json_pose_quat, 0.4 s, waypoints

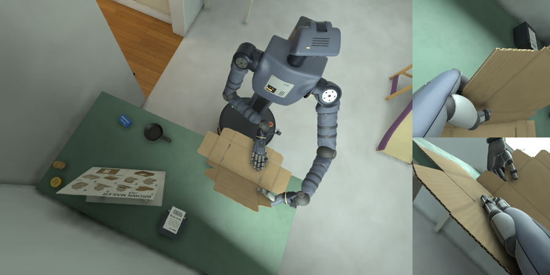R 416 114 731, 42 13 -90, 85 28 44, 29, tips 55 104 74, 26 143 97, 4 154 102, -18 144 98, -40 123 85. L 633 155 872, -18 -95 -26, -84 1 55, 9, tips 15 -33 124, 21 -56 126, 4 -56 125, -13 -55 122, -28 -60 110. Base. Camera 800 -135 1981, -27 -8 -96, -45 89 5
{"right": {"position": [0.416, 0.114, 0.731], "rotation": [0.135, 0.571, 0.789, 0.182], "gripper": 0.029, "thumb": [0.055, 0.104, 0.074], "index": [0.026, 0.143, 0.097], "middle": [0.004, 0.154, 0.102], "ring": [-0.018, 0.144, 0.098], "little": [-0.040, 0.123, 0.085]}, "left": {"position": [0.633, 0.155, 0.872], "rotation": [0.563, 0.665, -0.433, 0.230], "gripper": 0.009, "thumb": [0.015, -0.033, 0.124], "index": [0.021, -0.056, 0.126], "middle": [0.004, -0.056, 0.125], "ring": [-0.013, -0.055, 0.122], "little": [-0.028, -0.060, 0.110]}, "base": [0.000, 0.000, 0.000]}

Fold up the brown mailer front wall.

{"right": {"position": [0.416, 0.115, 0.730], "rotation": [0.132, 0.572, 0.790, 0.178], "thumb": [0.056, 0.104, 0.074], "index": [0.027, 0.143, 0.099], "middle": [0.004, 0.152, 0.102], "ring": [-0.018, 0.145, 0.097]}, "left": {"position": [0.611, 0.155, 0.880], "rotation": [0.509, 0.630, -0.497, 0.311], "gripper": 0.000, "thumb": [0.015, -0.041, 0.124], "index": [0.021, -0.050, 0.126], "middle": [0.004, -0.051, 0.125], "ring": [-0.013, -0.054, 0.121], "little": [-0.027, -0.053, 0.110]}}
